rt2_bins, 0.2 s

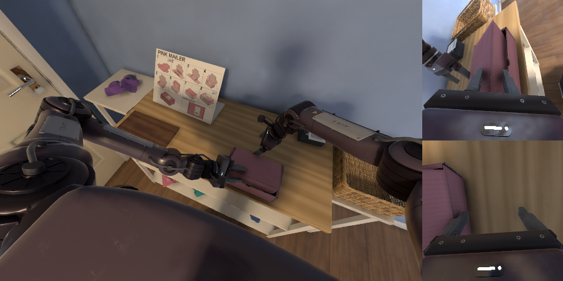R 593 1 57, 1 34 -94, 100 -3 0, 109. L 391 28 112, 44 -73 -52, -74 3 -67, 40. Base. Camera 121 31 700, 51 24 -82, 42 -91 0

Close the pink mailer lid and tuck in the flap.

0 128 128 128 128 128 128 1 120 129 129 128 165 127 117 128 128 128
